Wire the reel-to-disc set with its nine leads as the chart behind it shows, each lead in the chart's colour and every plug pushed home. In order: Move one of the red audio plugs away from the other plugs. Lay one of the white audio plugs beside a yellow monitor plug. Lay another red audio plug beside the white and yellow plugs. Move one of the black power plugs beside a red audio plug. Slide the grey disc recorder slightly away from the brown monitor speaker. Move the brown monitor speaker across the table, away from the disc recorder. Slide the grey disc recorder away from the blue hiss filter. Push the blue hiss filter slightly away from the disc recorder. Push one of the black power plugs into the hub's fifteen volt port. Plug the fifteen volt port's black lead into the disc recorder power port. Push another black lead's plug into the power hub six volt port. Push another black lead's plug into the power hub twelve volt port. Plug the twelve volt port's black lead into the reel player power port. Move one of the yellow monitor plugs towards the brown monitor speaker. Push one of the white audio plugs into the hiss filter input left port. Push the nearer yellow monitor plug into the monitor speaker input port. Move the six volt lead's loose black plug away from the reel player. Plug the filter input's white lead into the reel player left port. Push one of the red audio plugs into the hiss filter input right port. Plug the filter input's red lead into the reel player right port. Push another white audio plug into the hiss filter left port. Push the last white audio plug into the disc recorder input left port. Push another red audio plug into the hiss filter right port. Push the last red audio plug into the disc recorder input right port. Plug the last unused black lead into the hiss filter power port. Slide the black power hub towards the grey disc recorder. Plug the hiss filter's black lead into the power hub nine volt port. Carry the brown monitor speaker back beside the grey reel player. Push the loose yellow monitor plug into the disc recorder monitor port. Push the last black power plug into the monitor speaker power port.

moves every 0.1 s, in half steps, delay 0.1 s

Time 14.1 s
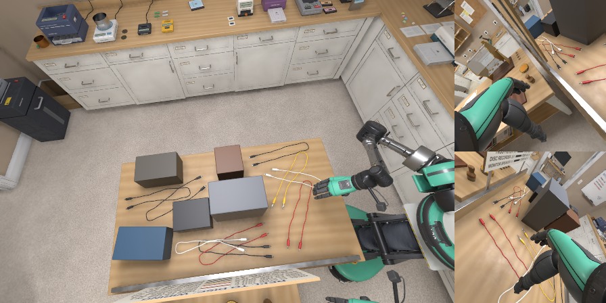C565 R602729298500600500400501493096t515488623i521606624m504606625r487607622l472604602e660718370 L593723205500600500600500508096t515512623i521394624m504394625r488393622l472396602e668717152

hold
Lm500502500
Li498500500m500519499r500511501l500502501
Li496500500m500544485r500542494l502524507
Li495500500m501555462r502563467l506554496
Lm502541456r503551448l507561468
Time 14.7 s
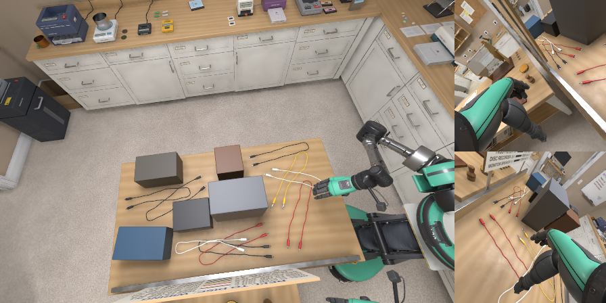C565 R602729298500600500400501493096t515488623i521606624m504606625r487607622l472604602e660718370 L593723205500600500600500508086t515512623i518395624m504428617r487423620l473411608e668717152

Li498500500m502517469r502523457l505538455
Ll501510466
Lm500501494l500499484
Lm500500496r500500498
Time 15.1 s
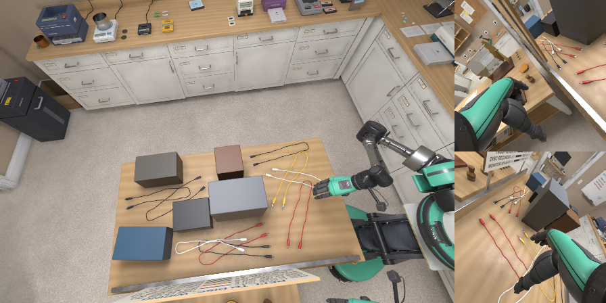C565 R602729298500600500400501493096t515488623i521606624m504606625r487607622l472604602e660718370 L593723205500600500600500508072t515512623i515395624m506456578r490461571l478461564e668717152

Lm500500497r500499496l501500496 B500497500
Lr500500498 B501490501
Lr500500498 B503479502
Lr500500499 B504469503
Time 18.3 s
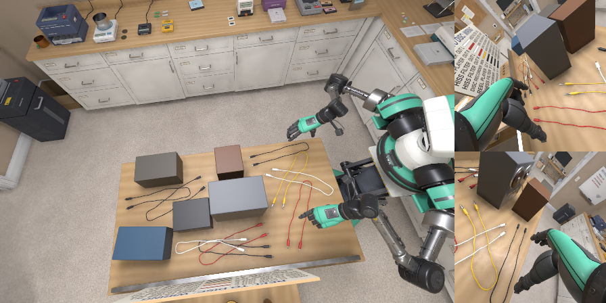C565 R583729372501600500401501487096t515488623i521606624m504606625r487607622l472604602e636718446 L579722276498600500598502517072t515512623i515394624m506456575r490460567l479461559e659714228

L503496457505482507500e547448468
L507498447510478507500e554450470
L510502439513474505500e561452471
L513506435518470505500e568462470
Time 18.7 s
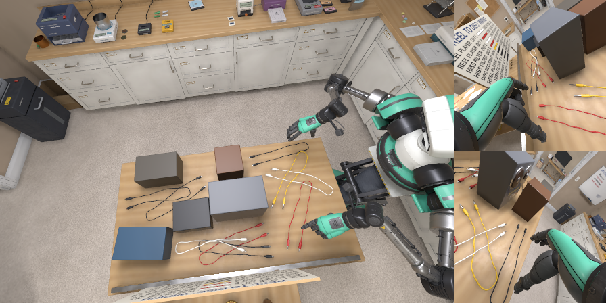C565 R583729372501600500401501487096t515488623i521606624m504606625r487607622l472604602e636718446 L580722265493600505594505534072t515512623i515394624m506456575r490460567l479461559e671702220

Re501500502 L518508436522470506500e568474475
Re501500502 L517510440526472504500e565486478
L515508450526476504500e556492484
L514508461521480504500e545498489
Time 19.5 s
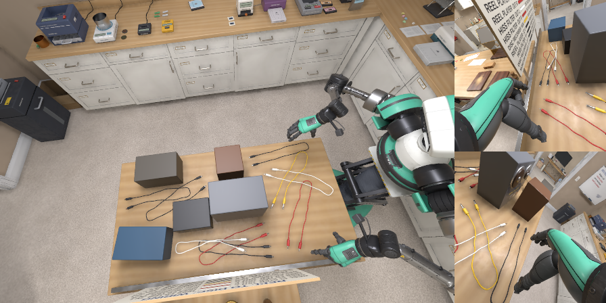C565 R583730372501600500401501487096t515488623i521606624m504606625r487607622l472604602e636718446 L585725249483595526581498558072t515512623i515394624m506456575r490460567l479461559e689698215

hold
hold
hold
hold
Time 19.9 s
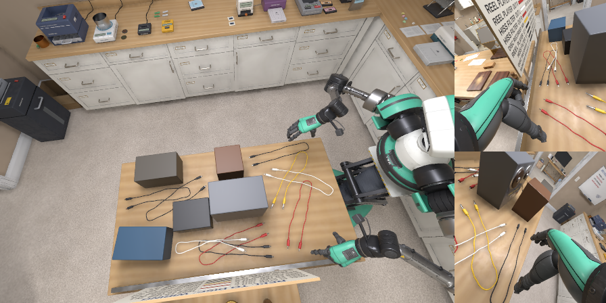C565 R583729372500600500401501487096t515488623i521606624m504606625r487607622l472604602e636718446 L585725249483595526581498558072t515512623i515394624m506456575r490460567l479461559e689698215

R499500503 L500500500
R498496510501502502500
R496492526503504501500e514482516
R492488543503508503500e525468528
R490486561503512503500e539462540
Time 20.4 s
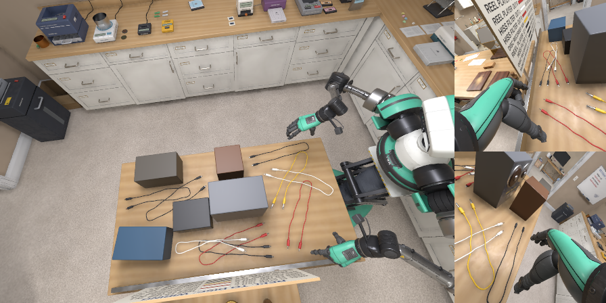C565 R582728375500600502401500489096t515488623i521606624m504606625r487607622l472604602e637717448 L584725249483595526581498558072t515512623i515394624m506456575r490460567l479461559e689698215

R491482580503514503500e553460547
R494478596502518504500e565458548
R498474610497522503500e582460553
R504474618491526504500e592470549
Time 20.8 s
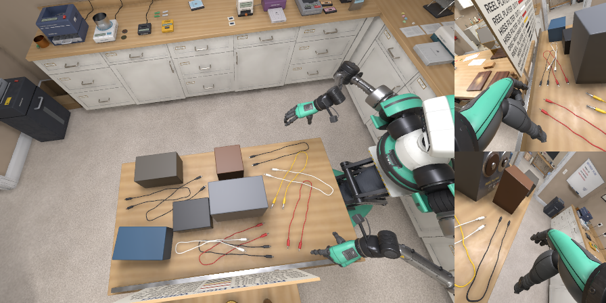C565 R580725393498600503400498500096t515488623i521606624m504606625r487607622l472604602e647709457 L584725249483595526581498558072t515512623i515394624m506456575r490460567l479461559e689698215

R513476625485528505500e603484546
R522482626481530506500
R529486621475530507500e612508532
R535494609470528507500e607524519 Le497506497
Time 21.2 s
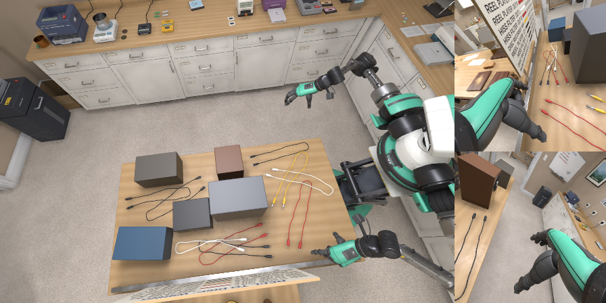C565 R583720418494599492402496521096t515488623i521606624m504606625r487607622l472604602e669705466 L585725249483595526581498558072t515512623i515394624m506456575r490460567l479461559e689698215

R535500596466524508500e597538512
R535502579467522510500e585544504
R533508564469518509500e570546495 Le499498498
R528512549471514508500e555544491
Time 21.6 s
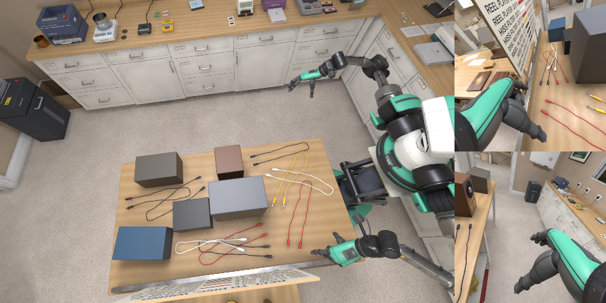C565 R589720436485594470408497539096t515488623i521606624m504606625r487607622l472604602e690711469 L584724249483595526581498558072t515512623i515394624m506456575r490460567l479461559e689698215

R520508535475512507500e544536491
R514508522484508503500e525526493
R507504510492504501500
hold
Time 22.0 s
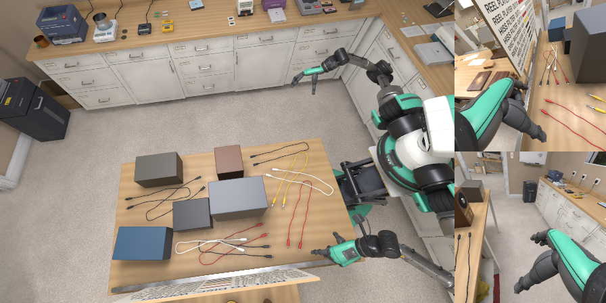C565 R593722442478588457411500545096t515488623i521606624m504606625r487607622l472604602e699719467 L585725249483595526581498558072t515512623i515394624m506456575r490460567l479461559e689698215

hold
hold
R500502500 L500502500
R498512501e511488500 L500512500e495520498
R498526501e519484498 L497528499499500498500e489546496
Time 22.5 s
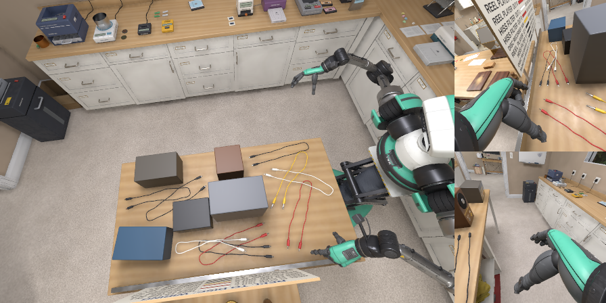C565 R593723442478588457411500546096t515488623i521606624m504606625r487607622l472604602e700719467 L584725249483595526581498558072t515512623i515394624m506456575r490460567l479461559e688700215

R497540499e520492496 L497544499e485568496
R497552497e516504493 L497554499e487578495
R497556499500500500500e518506490 L497556499e491576495
R500546500e513510490 L499546498e492562497
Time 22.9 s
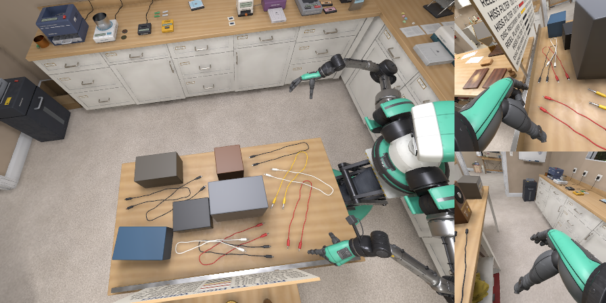C565 R592732442479588457411501546096t515488623i521606624m504606625r487607622l472604602e704718466 L584735249484595526581498558072t515512623i515394624m506456575r490460567l479461559e686711214

R501538502e509514490 L502540499e492554497
R500538500e506520489 L500538500e489556496
R500544500e505524487 L500544500e489562496
R499542498e505526487 L500542500e489560496
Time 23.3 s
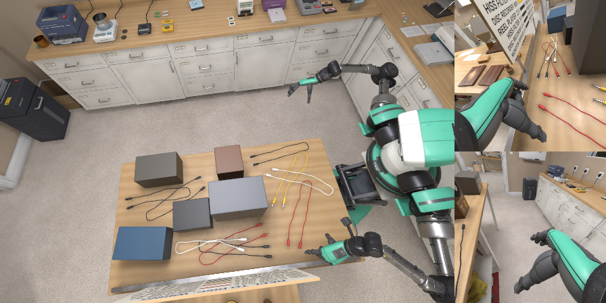C565 R592742442479588457411501546096t515488623i521606624m504606625r487607622l472604602e706721464 L584745249484595526581498558072t515512623i515394624m506456575r490460567l479461559e685723213

R500538500e505524487 L500538500e489558496
R503534501e506522484 L503534501e489554496
R503538501e507522482 L502536499e489558496
R502534499e506524480 L502532499e486562497
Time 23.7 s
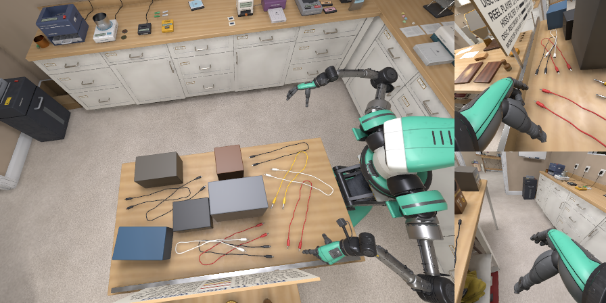C565 R592750442478588457411501546096t515488623i521606624m504606625r487607622l472604602e707726461 L584753249484595526581498558072t515512623i515394624m506456575r490460567l479461559e683736212

R502520499e505524481 L503520501e483558496
R504502500501500502500e507510486 L504502500e488536499
Re506498493 L503494501499500503500e496512500
L503494501
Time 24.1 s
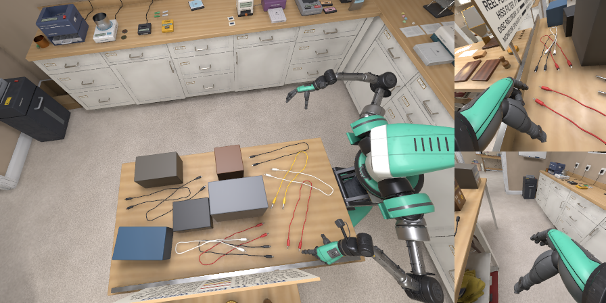C565 R592753442477588458411500546096t515488623i521606624m504606625r487607622l472604602e709730457 L584755249483595526581498558072t515512623i515394624m506456575r490460567l479461559e680747212

hold
hold
L489504509499506498500t500497501i500502501
L483506521500512500500t500492502i500508502
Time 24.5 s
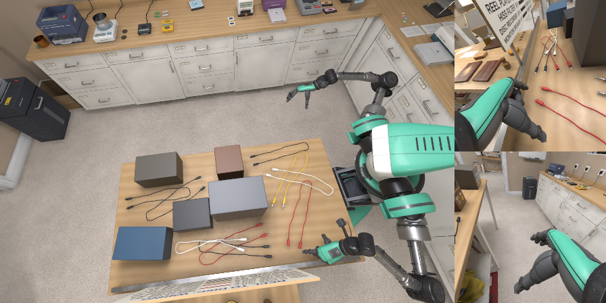C565 R593753442478588457411500546096t515488623i521606624m504606625r487607622l472604602e709729457 L585756249483595526582499558072t515512623i515394624m506456575r490460567l479461559e680746212

L471514534502520499500t500489501i500512501
L462524538502528499500t500488500i500511500
L455534533500534500500t500491498i500507498
L454538514500536500500t500491493i500508490
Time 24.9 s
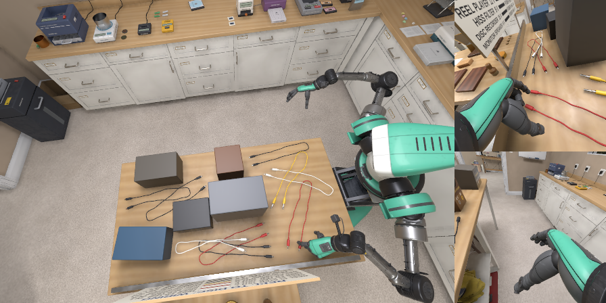C565 R593753442478588457411500546096t515488623i521606624m504606625r487607622l472604602e709729457 L578759256489595529590498543051t515499624i516409626m506456575r490460567l479461559e674749213

L452532486500536500500t500488486i500512483
L453524464501534502500t500489484i500511484
L457522458501530502500t501491488i501510491
L462524464501524502500t501489495i501510498
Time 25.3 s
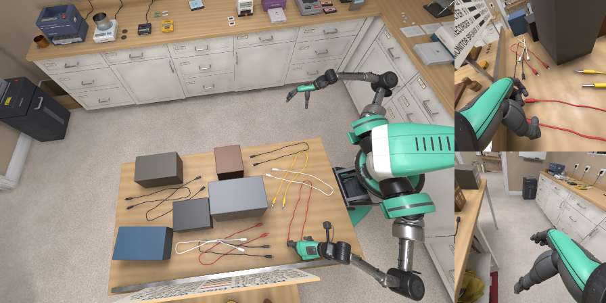C565 R593753442478588457411500546096t515488623i521606624m504606625r487607622l472604602e709729457 L569766253496595531598498519030t516485610i516423608m506456575r490460567l479461559e668753215

L477522482500516500500i501505500
L489518494t500496500i500505500
L496510502500502500500i500502500
hold
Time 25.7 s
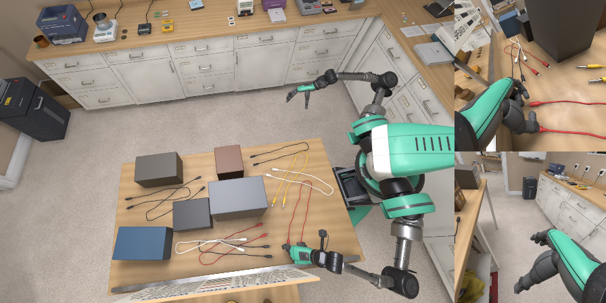C565 R593753442478588457411500546096t515488623i521606624m504606625r487607622l472604602e709729457 L564770249500595531600497509018t517476607i517431608m506456575r490460567l479461559e665755216

Lt501498500i500501500
Lt500499499i500503499m500500499r500500499
Lt500498500i500501500m500500499
L498504501t500497499i500503499
L496508502t500499500i500499500m500500501
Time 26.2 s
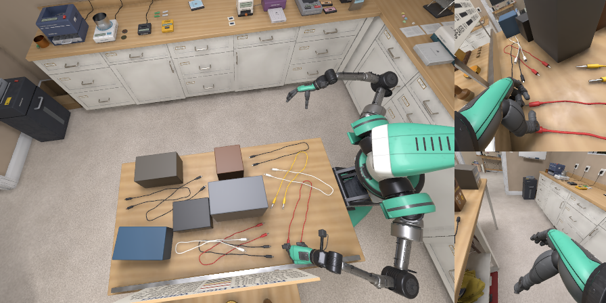C565 R593753442478588457411500546096t515488623i521606624m504606625r487607622l472604602e709729457 L564770250500595531600497509015t517475606i517433607m506456574r490460566l479461559e665756216

L495510502
L495508502501500502500
L495510502
L496510502
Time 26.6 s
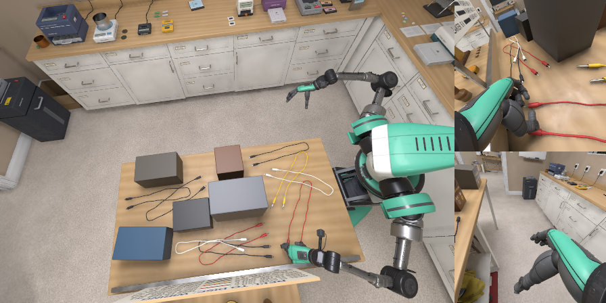C565 R593753442478588457411500546096t515488623i521606624m504606625r487607622l472604602e709729457 L563773250499595531600498509015t517474606i517433607m506456575r490460566l479461559e665756216

L497510503500502500500
L495510504
L495510502
L496510502
